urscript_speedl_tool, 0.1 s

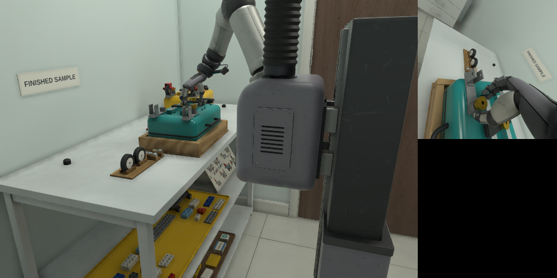R -60 224 1105, 0 100 0, -93 0 -37, 34, tips 12 16 104, 20 62 105, 5 62 105, -9 34 55. Base. Camera 1153, 0 31 95, 100 1 0

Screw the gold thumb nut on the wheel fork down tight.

speedl(in_tool([0.000, 0.000, 0.000, -0.01, 0.00, -1.97]), a=5)
rq_move(147)
set_thumb([0.000, 0.000, 0.000])
set_index([0.000, 0.000, 0.000])
set_middle([0.000, 0.000, 0.000])
set_ring([0.000, 0.000, 0.000])
set_base([0.000, 0.000, 0.00])
